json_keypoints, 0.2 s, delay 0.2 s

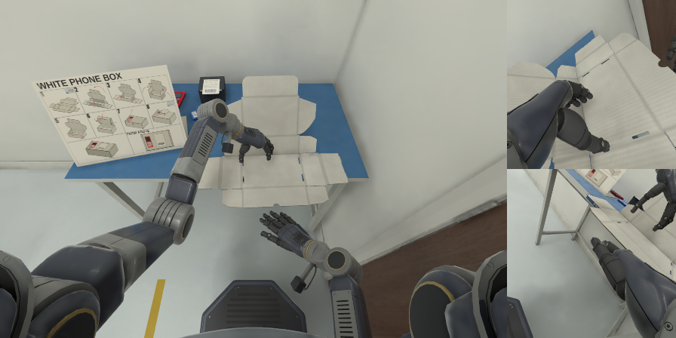R 287 -86 749, 6 21 -98, 81 56 17, 28, tips 56 104 74, 27 143 97, 4 151 105, -18 145 97, -40 123 85. L 563 -5 858, 0 -1 -100, -15 99 -1, 83, tips 15 1 125, 21 -97 126, 4 -97 125, -13 -95 121, -28 -97 106. Base. Head 0 55. Camera 105 0 1445, 57 0 -82, 0 -100 0
{"right": {"points": [280.0, -111.5, 865.9, 267.9, -99.7, 744.7, 306.6, -72.8, 752.9], "thumb": [55.5, 104.1, 74.2], "index": [26.8, 143.1, 97.4], "middle": [4.2, 150.9, 105.4], "ring": [-17.7, 145.2, 97.3], "little": [-40.2, 122.7, 85.4]}, "left": {"points": [562.7, -3.7, 978.1, 554.6, 45.7, 857.6, 570.5, -55.6, 858.7], "thumb": [15.2, 0.7, 125.3], "index": [21.1, -96.7, 125.5], "middle": [4.3, -97.0, 125.5], "ring": [-12.5, -95.2, 121.4], "little": [-28.2, -97.1, 106.0]}, "base": [0.0, 0.0, 0.000], "head": [-0.001, 0.959]}

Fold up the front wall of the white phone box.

{"right": {"points": [280.0, -111.7, 865.4, 268.0, -99.8, 744.2, 306.5, -73.0, 752.4], "index": [26.5, 142.8, 97.6], "middle": [4.3, 153.8, 101.8], "little": [-40.0, 122.4, 85.8]}, "left": {"points": [568.4, -40.0, 941.1, 563.7, 3.8, 821.2, 573.9, -82.8, 820.9], "thumb": [15.2, -5.2, 124.8], "index": [21.1, -91.1, 126.3], "middle": [4.2, -93.1, 125.4], "ring": [-12.6, -94.9, 121.5], "little": [-28.0, -95.8, 106.7]}, "base": [0.0, 0.1, 0.000]}
